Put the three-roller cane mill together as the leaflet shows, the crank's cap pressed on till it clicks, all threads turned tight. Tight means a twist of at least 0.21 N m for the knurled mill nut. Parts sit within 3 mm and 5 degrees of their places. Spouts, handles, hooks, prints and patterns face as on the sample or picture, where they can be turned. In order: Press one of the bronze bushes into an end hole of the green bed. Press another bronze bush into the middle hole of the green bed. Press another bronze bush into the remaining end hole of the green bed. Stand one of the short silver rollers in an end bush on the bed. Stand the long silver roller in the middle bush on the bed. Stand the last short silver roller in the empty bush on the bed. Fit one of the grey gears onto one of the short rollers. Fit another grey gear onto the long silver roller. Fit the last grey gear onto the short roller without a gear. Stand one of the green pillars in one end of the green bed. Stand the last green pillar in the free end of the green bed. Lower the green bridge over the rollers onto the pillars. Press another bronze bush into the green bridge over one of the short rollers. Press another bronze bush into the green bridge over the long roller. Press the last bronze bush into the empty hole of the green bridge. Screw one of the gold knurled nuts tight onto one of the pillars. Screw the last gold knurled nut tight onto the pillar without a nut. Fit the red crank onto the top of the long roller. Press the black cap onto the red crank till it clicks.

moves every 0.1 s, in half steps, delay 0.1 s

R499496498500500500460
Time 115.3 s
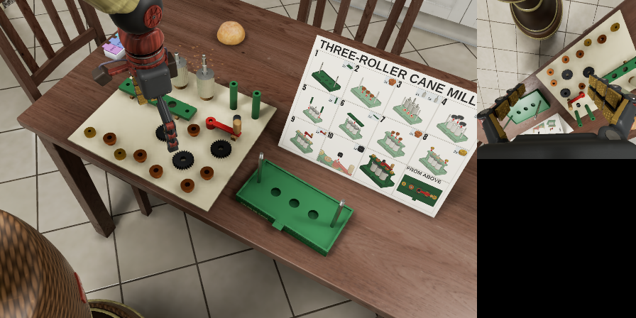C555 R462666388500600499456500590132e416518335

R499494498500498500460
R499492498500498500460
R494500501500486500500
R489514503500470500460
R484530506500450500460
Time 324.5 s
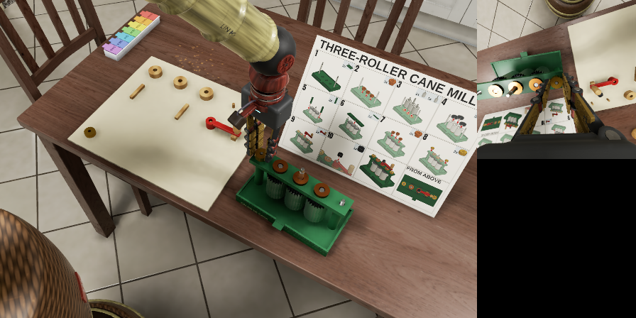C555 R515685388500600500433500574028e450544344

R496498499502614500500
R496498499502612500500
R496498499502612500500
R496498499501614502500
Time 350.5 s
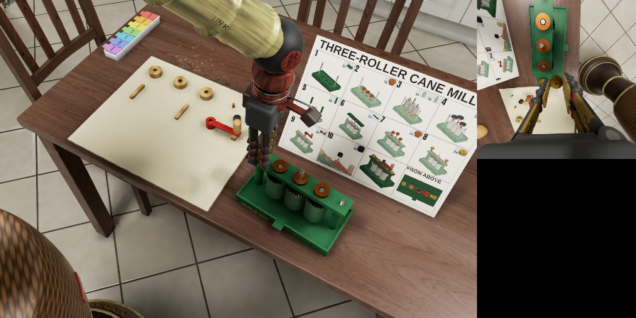C555 R517673376499600500454499411028e447536335

R605482450500454498500
R603490451500458498500
R593498455500464498500
R580506460500470498500
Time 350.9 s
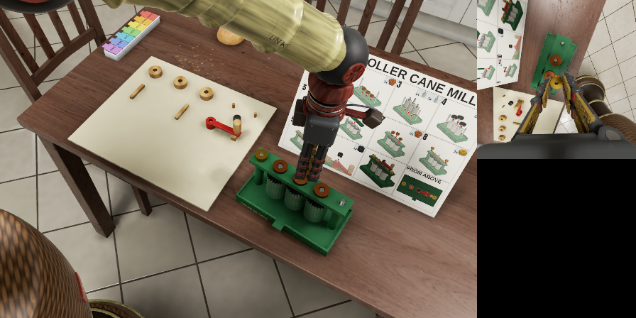C555 R538670366499600500484500401028e458542331

R563514470499478498500
R547520477499484498500
R531526485500490498500
R521528489500494498500
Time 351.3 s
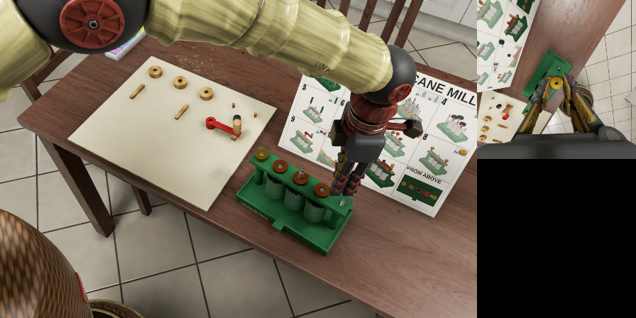C555 R553673360499600500502500400028e467550329

R510528492500496498500
R505522497
R499514498
R498504500500500500500
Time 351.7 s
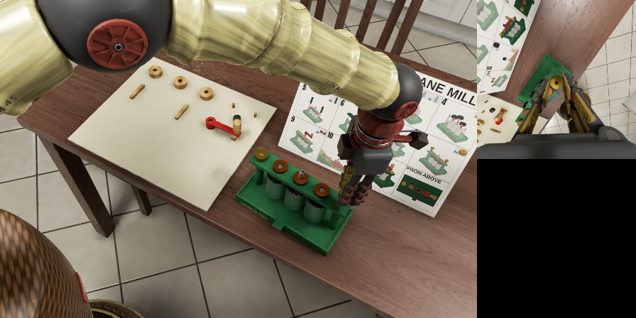C555 R556679358500600500505500400028e470554328

R498498500
hold
hold
hold
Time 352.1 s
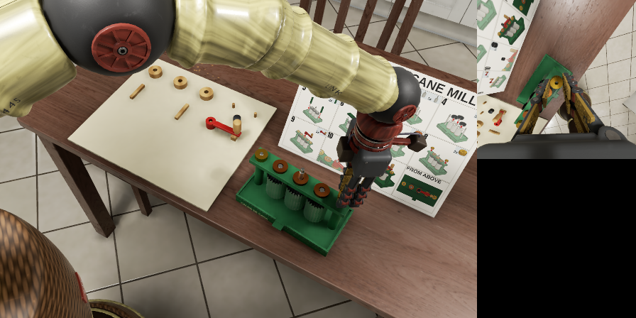C555 R556680358500600500505500400028e471555329

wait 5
R496498499
R496500499
R496506499
R498508500
R498510500
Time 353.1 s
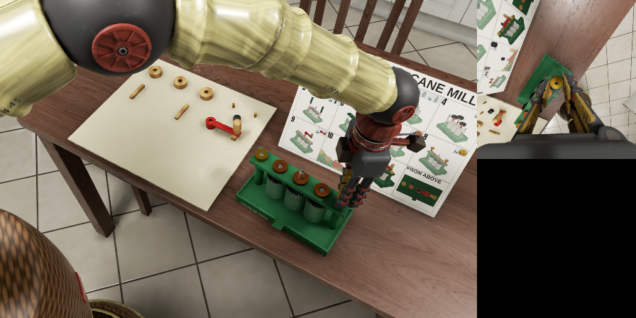C555 R556681358500600500505500400028e471556329

R498506500
R497504497
R496504499
hold
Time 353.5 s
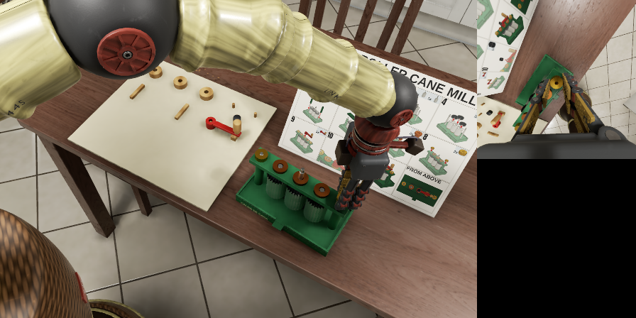C555 R556683358500600500505500400028e471557329

hold
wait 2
R498498500
R498504500
R498506500
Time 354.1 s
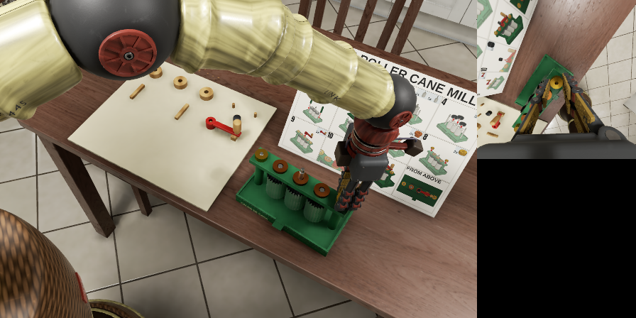C555 R556684358500600500505500400028e471557329

R496506499
R496502499500502500500
R496500499500516500500
R496502499500536500500
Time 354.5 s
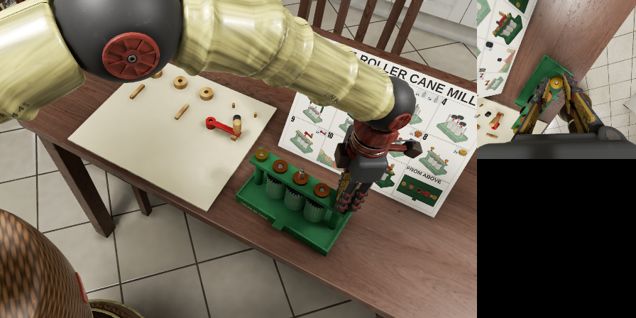C555 R556685358500600500505500400028e472558329

R496502499500566500500
R496502499500594500500
R496502499500610500500
R496502499500614500500
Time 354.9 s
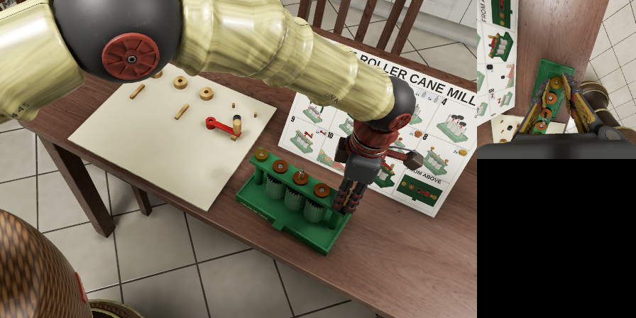C555 R556685358500600500465500406028e472558329

R496502499500612500500
R496500499500612500500
R496500499500614500500
R496500499500614500500
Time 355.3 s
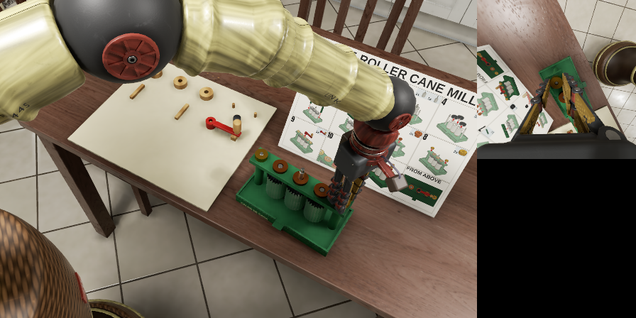C555 R556685358500600500414499449028e472558329

R496500499500614500500
R496500499500614500500
R496500499500614500500
R496500499500614500500
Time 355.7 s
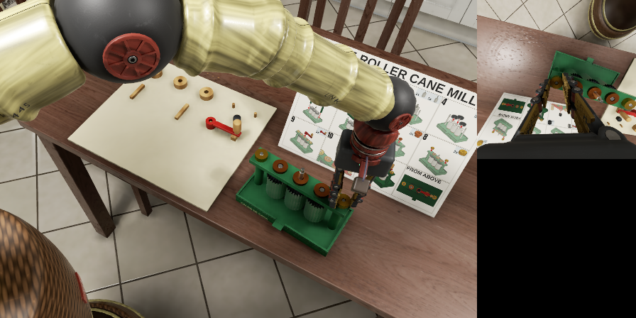C555 R556685358500600500403500525028e472558329

R496500499500612500500
R496500499500612500500
R496500499500614500500
R496500499500614500500
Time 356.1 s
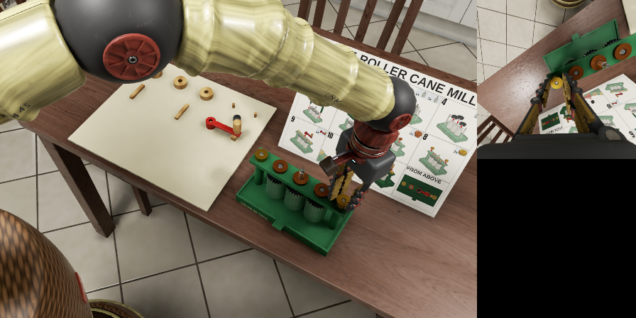C555 R556685358499600500457500590028e472558329

R496500499500614500500
R496500499500614500500
R496500499500614500500
R496500501500614500500
